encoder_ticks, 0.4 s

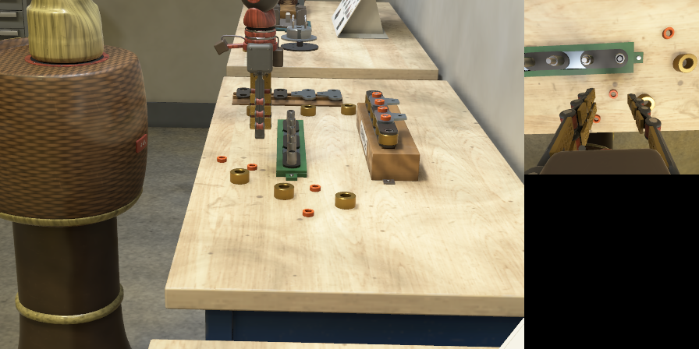R joints 5 9 40 106 3 25 -19, 480 -29 99, 1 2 -100, 21 -98 -2, 54. Torso joints 328. Base. Camera 891 -1743 623, -22 92 -34, 97 23 1
2100,2152,2502,3252,2078,2328,1829,54,328,0,0,2048

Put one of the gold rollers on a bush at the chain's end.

2220,2176,2523,3246,2049,2290,1740,54,328,0,0,2048
